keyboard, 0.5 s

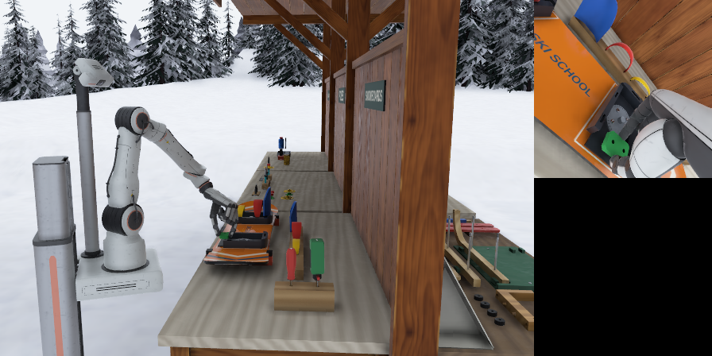R -183 578 1998, -2 97 -26, 100 1 -7, 17, tips 19 41 177, 21 94 178, 9 64 88, -14 61 78, -32 60 71. Base. Camera 677, 0 17 99, 100 0 0

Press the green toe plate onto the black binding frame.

> a1 f17 s1 e1 j1 x15
